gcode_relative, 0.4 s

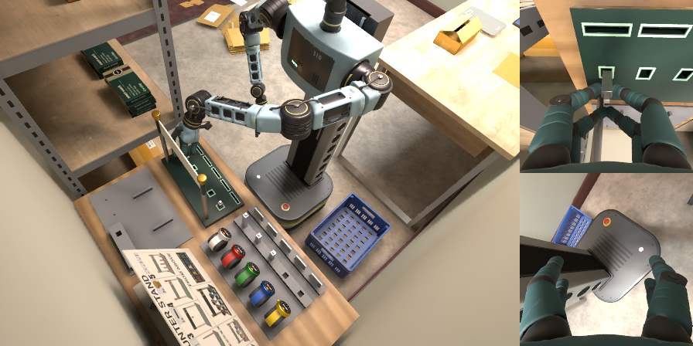R 63 -168 562, 6 61 -79, 63 -64 -45, 112, tips 19 -66 131, 19 66 131, -19 66 131, -19 -66 131. L 597 -82 915, 41 -5 -91, 5 100 -3, 7, tips 18 12 130, 19 -11 130, -19 -5 128, -19 5 128. Base. Camera 860 562 1880, -39 -36 -85, -78 62 9

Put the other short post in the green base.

T2 G91 G1 X-0.7 Y0.5 Z-6.2 A0.0 B0.0 C0.0 S0.0
T2 M100 (index) -1.0 -1.4 0.9
T2 M100 (middle) 0.0 -1.0 1.0
T2 M100 (ring) 0.0 1.3 0.5
